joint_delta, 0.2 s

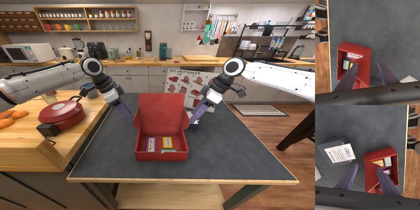R joints 102 44 -97 83 111 -76 -27, 553 -176 179, 9 35 -93, -91 41 7, 63. L joints 96 39 -87 82 105 -79 -22, 555 136 181, 9 -36 -93, 92 40 -6, 62. Torso joints 392. Base. Head 0 34. Camera 158 0 517, 83 0 -57, 0 -100 0

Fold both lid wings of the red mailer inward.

R476489525480518504402501 L489489506481523515402501 B500500500
